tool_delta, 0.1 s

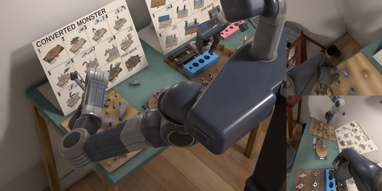R 250 1170 1316, 0 100 0, -98 0 -20, 8, tips 15 30 125, 15 62 125, 6 44 75, -10 40 66, -22 39 60. L -188 1295 1027, 16 97 17, 69 -23 69, 1, tips 15 -35 124, 16 -58 125, 7 -43 73, -10 -40 65, -21 -39 58. Base. Camera 1345, 1 73 68, 100 -1 0

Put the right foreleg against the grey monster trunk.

R500500500500500500499t500500500i500501500m500500499l500500500 L500500502500500500503t500502501i500498501m500500502r500500501l500500502 B500500500
